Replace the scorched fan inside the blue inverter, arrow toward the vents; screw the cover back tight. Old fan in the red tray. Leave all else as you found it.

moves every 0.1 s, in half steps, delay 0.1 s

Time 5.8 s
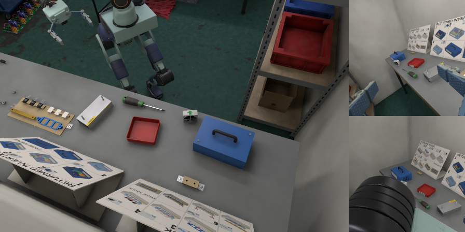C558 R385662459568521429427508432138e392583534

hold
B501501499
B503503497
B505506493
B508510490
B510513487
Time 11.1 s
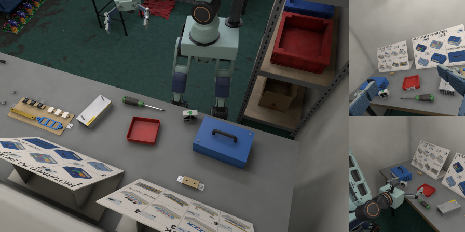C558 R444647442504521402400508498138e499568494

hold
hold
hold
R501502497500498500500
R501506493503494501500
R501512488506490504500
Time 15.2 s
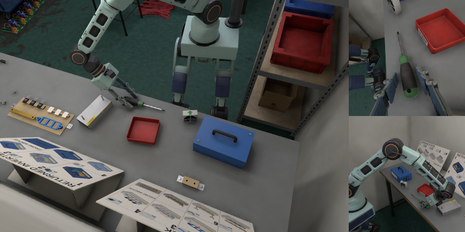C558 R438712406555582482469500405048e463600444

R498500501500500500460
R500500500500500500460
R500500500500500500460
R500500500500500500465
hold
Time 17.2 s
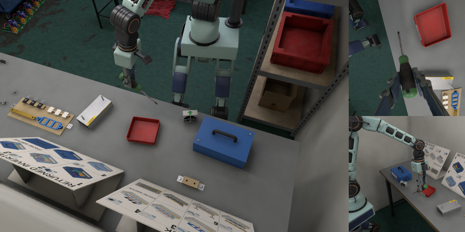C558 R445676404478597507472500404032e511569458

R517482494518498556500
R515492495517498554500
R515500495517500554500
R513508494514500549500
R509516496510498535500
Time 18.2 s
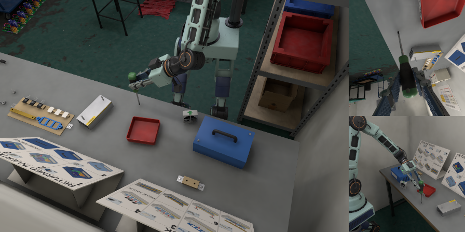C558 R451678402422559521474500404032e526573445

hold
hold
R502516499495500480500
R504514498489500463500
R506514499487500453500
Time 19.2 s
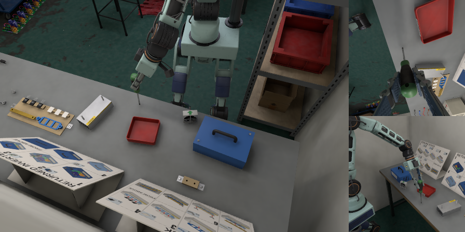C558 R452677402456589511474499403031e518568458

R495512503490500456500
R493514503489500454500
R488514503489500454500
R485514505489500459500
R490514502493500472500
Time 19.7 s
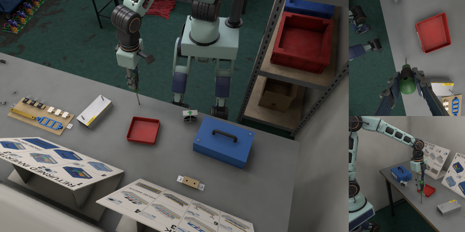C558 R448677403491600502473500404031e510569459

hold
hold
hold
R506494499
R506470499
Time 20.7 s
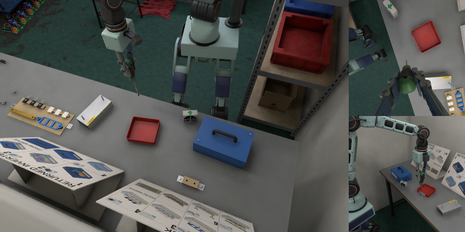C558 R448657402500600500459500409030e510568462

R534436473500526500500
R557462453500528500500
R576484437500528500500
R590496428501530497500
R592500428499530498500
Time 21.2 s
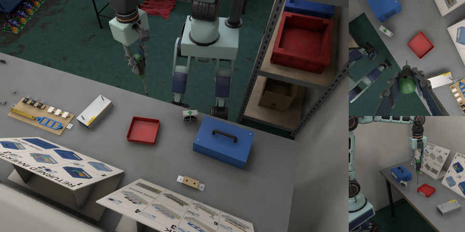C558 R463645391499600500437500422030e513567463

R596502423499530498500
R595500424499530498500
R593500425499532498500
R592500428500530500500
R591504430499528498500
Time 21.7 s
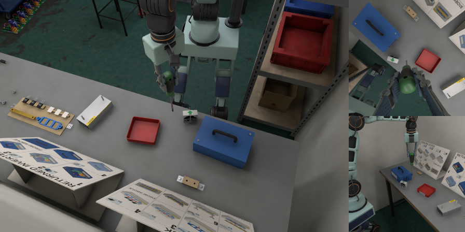C558 R489645370500600501417500444030e518570454

R581512437499528498500
R562524448497524499500
R549536459498520501500
R534534473500516500500
R523524483499510498500
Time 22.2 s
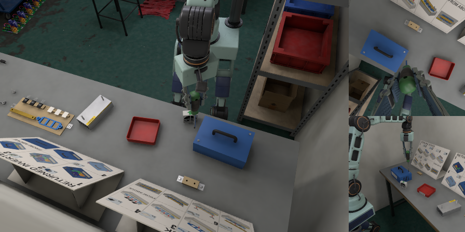C558 R507651355500600501407500464030e523575442

R509512491
R502504499
R500500500
hold
R499500498
R499506489
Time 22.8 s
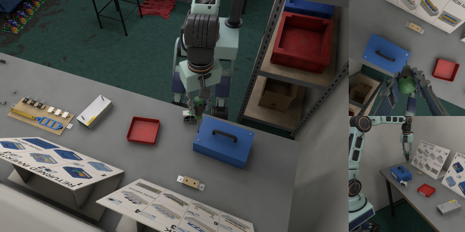C558 R509653354500600500406500467030e524576440

R500510478
R501512473
R501512475498502501500
R499518485
R500520496500492500500
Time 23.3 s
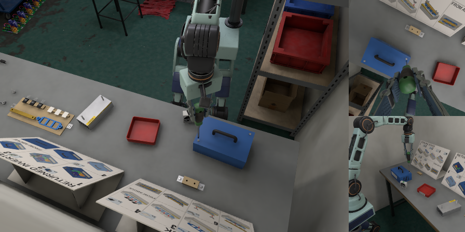C558 R509656348500600500405500468030e524579435

R499514498500450500500
R496504497498406501500
R498504496498384501500e475500503
R498504496498382501500
R498504496498380501500
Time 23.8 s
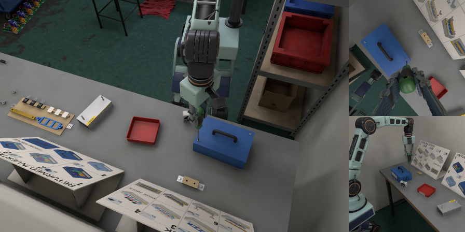C558 R509658347500600500439500421030e520580434

R499502498498384501500
R501502497498384501500
R501502497498382501500
R501504497498384501500
R502506499498388501500
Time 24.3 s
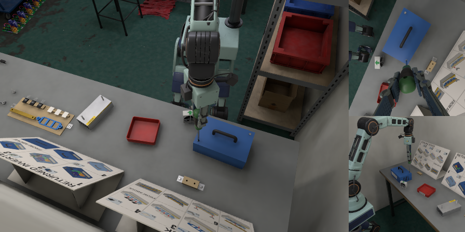C558 R510658347500600500546500411030e515580434

R502506499499390503500
R502506499499388503500
R500506500501388502500
R500506500500388500500
R501506502499390503500
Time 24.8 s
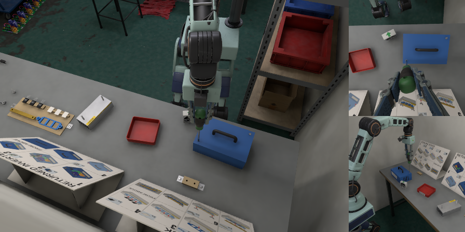C558 R510658347500600500600500498030e511580434

R501506502499390503500e477504502
R499506503499388503500
R496506502500390500500
R497506504501388502500
R499506503499390503500
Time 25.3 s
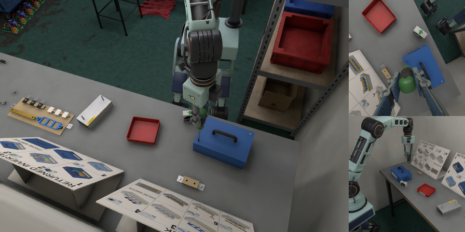C558 R511658347501600500551500586030e505581435

R497506504499390503500
R496506502499390503500
R494506501501390502500
R494506501499396503500
R496506502499436503500
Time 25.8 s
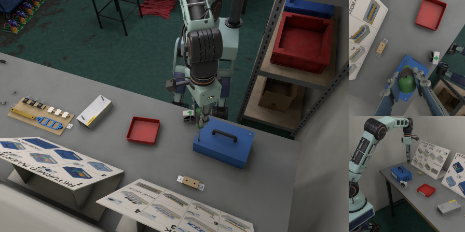C558 R511658348501600500450500587030e500583435

R497506499501478502500
R497506499501496502500
hold
hold
R499496498501508502500
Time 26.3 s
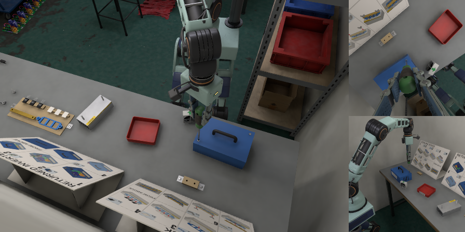C558 R510658348501600500427501568030e498583435

R501490497501520502500
R504488498501558502500
R504494500500594500500
R502498499500612500500
R501500497500616500500
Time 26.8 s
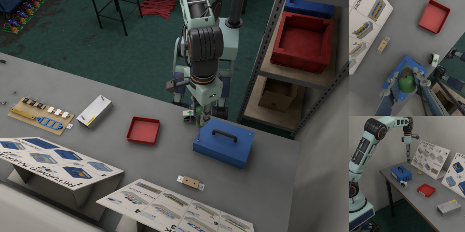C558 R511657348500600500461500592030e501582435

R503500496500614500500e514498498
R501500497502612499500
R496500497502612499500
R499498498500614500500
R499498498500616500500
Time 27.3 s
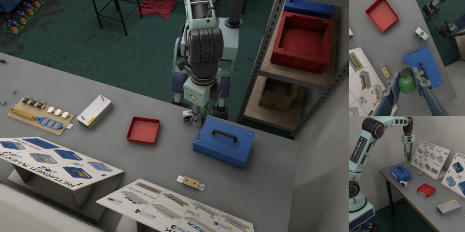C558 R511657347500600501563500578030e506582434

R499500498500616500500
R496500497500612500500
R497500499500612500500
R498500501499614498500
R498500501500616500500
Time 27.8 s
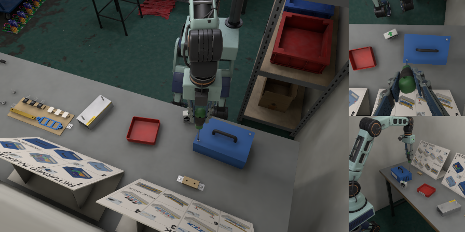C558 R510657346500600500598500480030e512581434

R498498501500614500500
R498500501500614500500
R496500502499616498500
R496500502499612498500
R499500503502614499500
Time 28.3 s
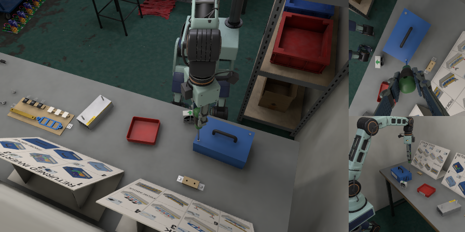C558 R510657347500600500526500404030e517580434

R501500502502612499500
R501500502500614500500
R499498503500608500500
R499500503500566500500
R500500500500524500500
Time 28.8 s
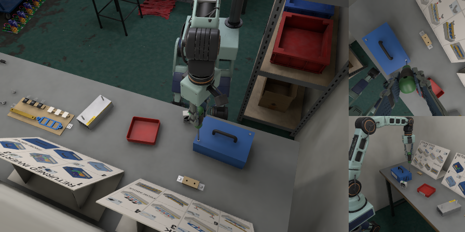C558 R509657347500600500429500430030e522580434

R500500500
hold
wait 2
R501500502
R502502504
R502506504
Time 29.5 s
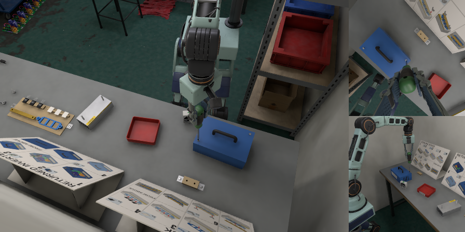C558 R509657348500600500422500438030e522579435

R501510502500492500500
R499508498500452500500e486500498
R499506498500408500500e479502497
R498506496500388500500
R501506497500384500500
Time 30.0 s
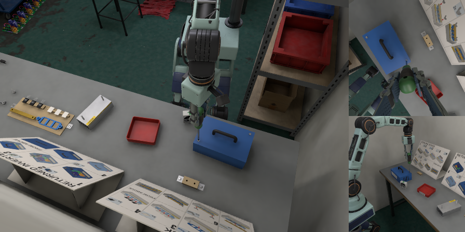C558 R509658348500600500449500414030e520579435

R501506497501384502500
R501506497500384500500
R501506497502382499500
R502506499502384499500
R504506500501382502500
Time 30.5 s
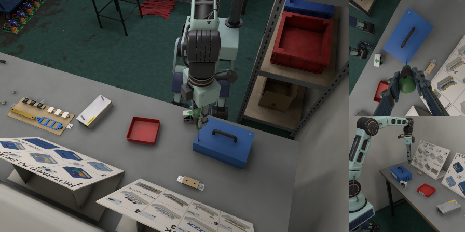C558 R510658347500600500552500415030e515580435

R503506501500384500500
R502506499502382499500
R503506501502382499500e472504498
R504506503501382502500
R501506502500382500500
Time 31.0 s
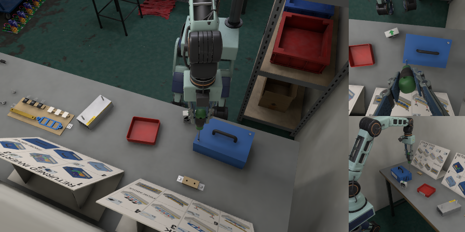C558 R511658347500600500600500509030e510580434

R499506503502384499500
R499506503500382500500
R499506503501384502500
R499506503501386502500
R496506502501384502500
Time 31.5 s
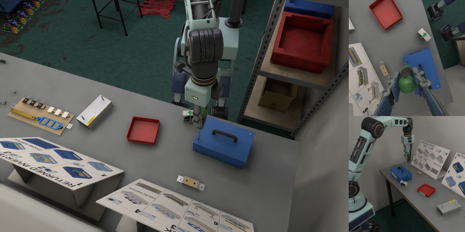C558 R511658347500600500537500593030e505581435

R496506502500382500500
R496506502500382500500
R496506502500392500500e471512499
R498506501500430500500
R497506499
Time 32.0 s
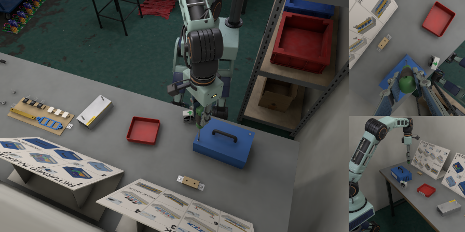C558 R511658348500600500436500576030e499583435

R499506498500496500500
hold
R500504500
R501496502500506500500
R503490501500518500500
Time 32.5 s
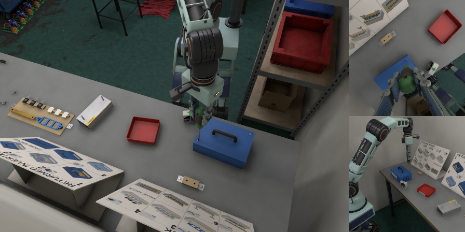C558 R511658348500600500428500569030e498584435

R503488501500556500500
R502494499500596500500
R502498499500610500500
R501500497502612499500
R501500497502612499500
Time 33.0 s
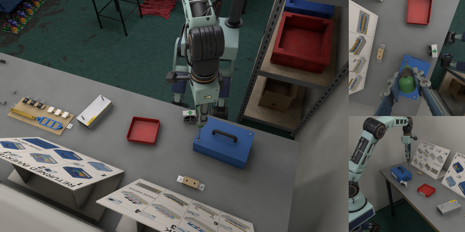C558 R511656348500600500493500600030e502582436

R501500497500612500500
R499500498500614500500
R497500499500614500500
R499500498500616500500
R499500498502616499500
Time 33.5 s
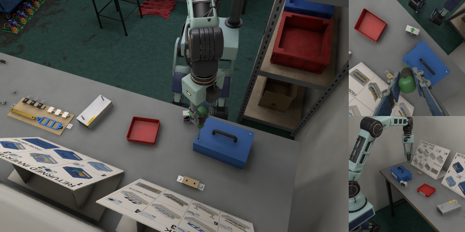C558 R511657347500600500585500553030e508580435

R497500499502614499500
R497500499500614500500
R497498499500614500500
R496498502500614500500e509498500
R496500500500616500500
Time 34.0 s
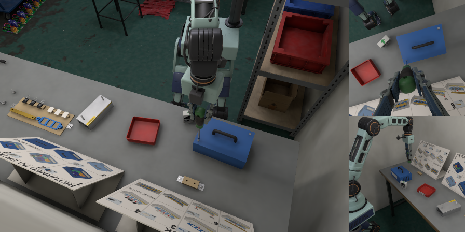C558 R510657347500600500586500449030e513580434

R498500501500614500500
R501500502499614498500
R499500503500616500500
R497498504500614500500
R499500503500612500500
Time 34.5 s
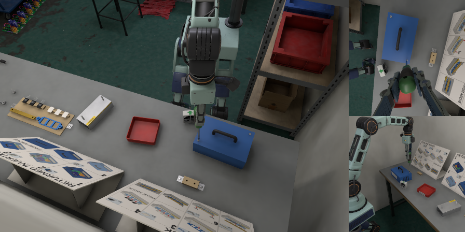C558 R510657348500600500494500400030e517579435

R499500503500614500500
R499502503500608500500
R501508502500566500500
R500512500500514500500
R499510498500454500500
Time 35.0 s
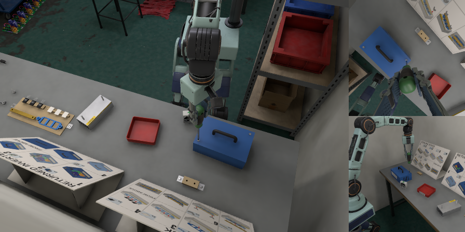C558 R510658348499600500423499436030e522579435

R499506498500408500500
R499506498500388500500
R501506497501382502500
R501506497501382502500
R501506497502382499500
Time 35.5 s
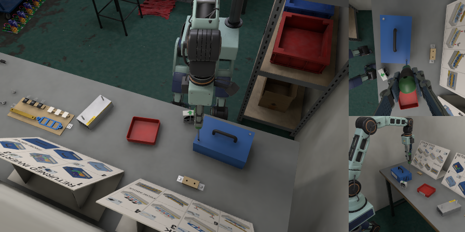C558 R510658347499600499500499400030e518579435

R501506497502380499500
R502506499500382500500e475504499
R504506500501380502500
R503506501502384499500
R503506501502382499500
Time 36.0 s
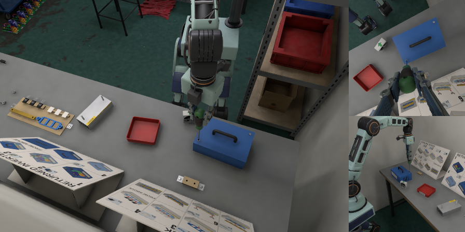C558 R510658347499600499590500456030e513580435

R504506503502382499500
R504506503501382502500
R502506504503382501500
R501506502503382501500
R499506503502382499500
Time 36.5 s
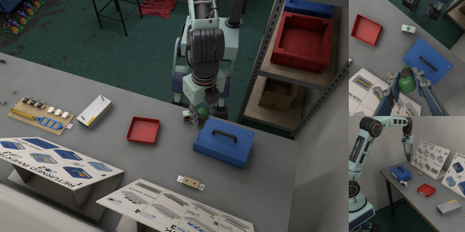C558 R511658347499600499580501560030e509580435

R500506504502382499500e471508499
R500506504501382502500
R499506503501382502500
R496506502502382499500
R496506502502382499500
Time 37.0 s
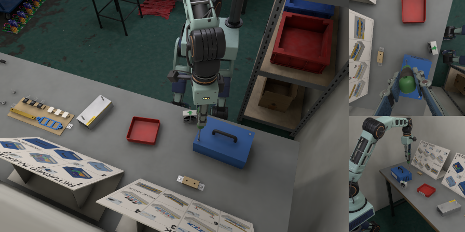C558 R511658348499600499483501599030e503582436

R499506503500390500500
R499506503500432500500
hold
R500506500502496499500
hold
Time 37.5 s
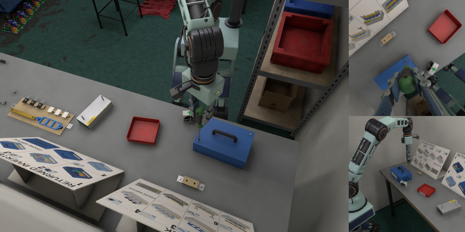C558 R511658348500600499428500569030e498583436

R500504500
R500496500502504499500
R500490500502518499500
R502488499500556500500
R502494499500594500500
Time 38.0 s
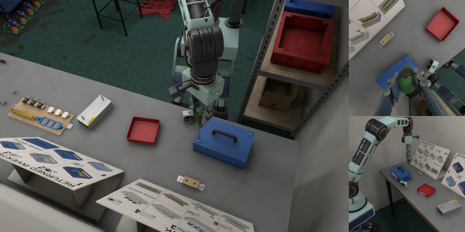C558 R511657348500600500436500577030e499583435

R502498499500610500500
R501500497500614500500
R501500497500616500500e514496498
R501500497500616500500
R497500499502614499500
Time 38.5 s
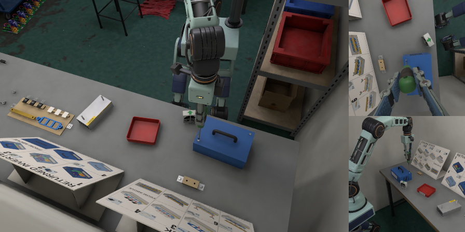C558 R511657348500600500535500594030e504581435

R499498498501614497500
R498498496500614500500
R496500497500614500500
R497500499500614500500
R497500499500614500500
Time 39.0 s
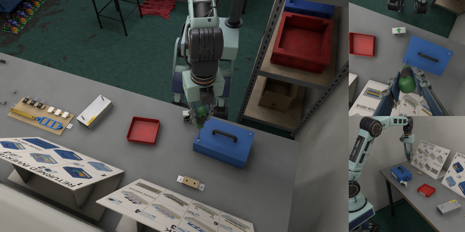C558 R511657347500600500599500512030e510580435

R498500501500614500500
R498500501500612500500
R498498501499616498500
R498498501499614498500
R496500502502614499500
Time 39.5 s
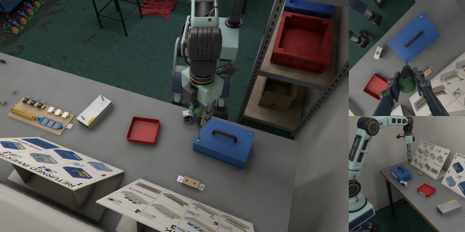C558 R510656347500600500556500417030e515579435

R496502502502612499500
R499502503500616500500
R500498504500614500500
R501498502500612500500
R499502503502606499500
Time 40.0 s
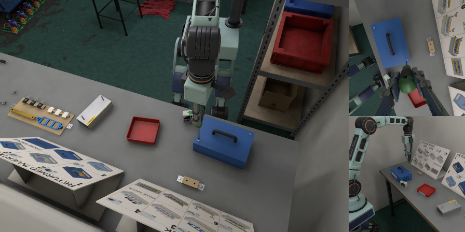C558 R509656348500600500453500412030e520579435

R501508502500568500500
R500512500500514500500e494500501
R499510498500454500500
R499508498500406500500
R499506498500386500500
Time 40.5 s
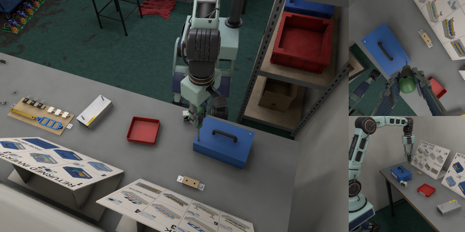C558 R509658348500600500440500420030e520579435

R501506497501384502500
R501506497500382500500
R501506497500382500500
R502506499502382499500
R504506498503380501500
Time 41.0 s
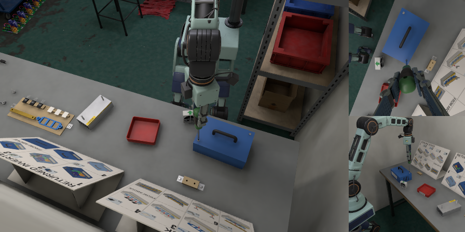C558 R510658347500600499543499410030e516579435

R503506501501382502500
R503506501500380500500
R503506501502384499500
R503506501503384501500
R504506503503382501500e472506498
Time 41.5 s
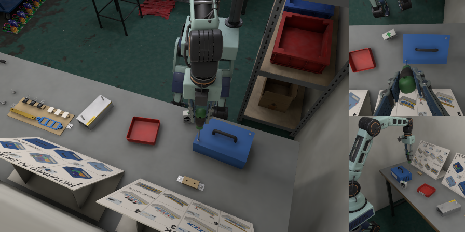C558 R511658347499600499600501498030e512580435

R502506504502382499500
R499506503502384499500
R500506504502384499500
R500506504503380501500
R499506503503382501500
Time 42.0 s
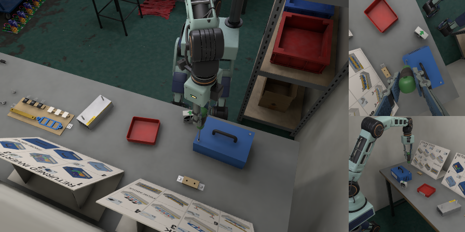C558 R511658347500600499546501589030e505581435

R499506503503384501500
R497506504500382500500
R497506504500382500500
R496506502500392500500
R498506501503432501500
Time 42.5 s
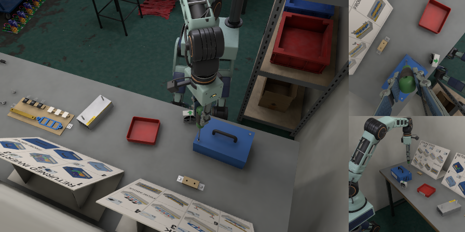C558 R511658348500600499442500582030e500582435

R500506500502476499500
hold
hold
R500496500500504500500
R501488502502518499500
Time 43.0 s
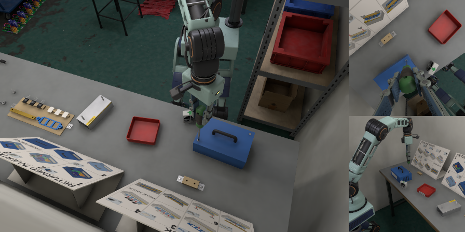C558 R511658348500600500428500569030e498583435

R501488502502556499500
R502496499500594500500
R503500496500610500500e518496500
R501498497500612500500
R499498498500616500500
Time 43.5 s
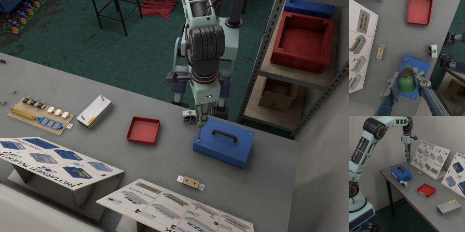C558 R511656348500600500492500600030e502582435

R501500497500614500500
R501500497500614500500
R498500496500616500500
R497498499500616500500
R497500499499614498500
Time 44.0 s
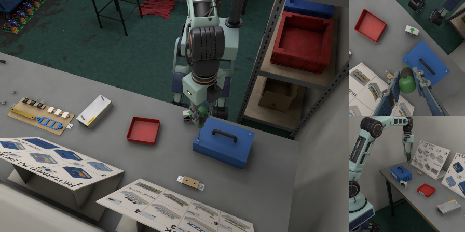C558 R511656347499600500585501552030e508581435

R497500499499612498500
R497500499502614499500
R497498499502614499500
R497500499500614500500
R498500501500614500500
